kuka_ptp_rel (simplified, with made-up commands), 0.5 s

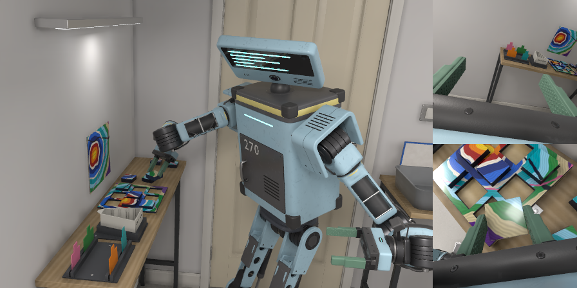R joints 85 -1 113 122 -42 -115 34, 304 -478 87, 62 25 -74, 38 -93 0, 54. L joints -24 27 68 111 128 -83 117, 230 506 258, 77 -63 -7, -63 -78 5, 110. Torso joints 507. Base. Camera 919 1077 782, -49 -82 -31, -87 50 5

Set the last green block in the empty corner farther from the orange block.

R: PTP_REL {A1 5.15, A2 1.81, A3 1.66, A4 -7.06, A5 -15.96, A6 2.02, A7 -17.20}
R: GRIP(43.6)
